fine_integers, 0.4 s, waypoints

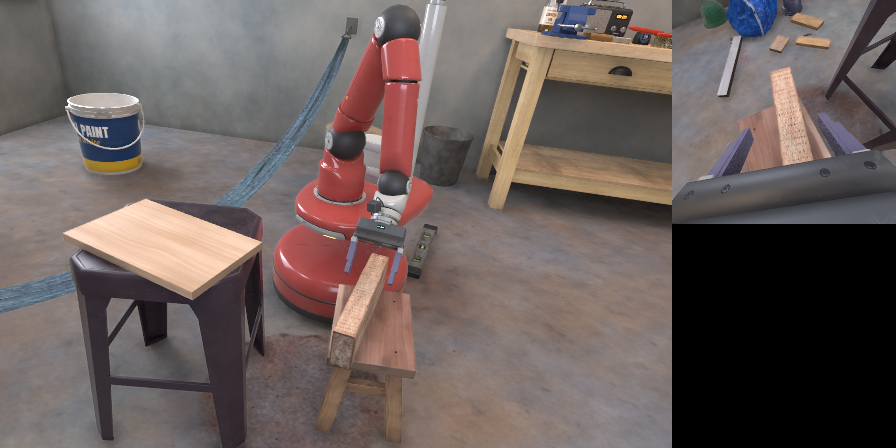R 378 301 396, 67 20 -72, 29 -96 0, 90. Camera 1089 641 935, -75 -47 -47, -57 82 10
37828,30117,39555,-27861,-4061,-11250,8989

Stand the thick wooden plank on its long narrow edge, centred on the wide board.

38153,29354,32269,-28116,-4114,-10795,8300
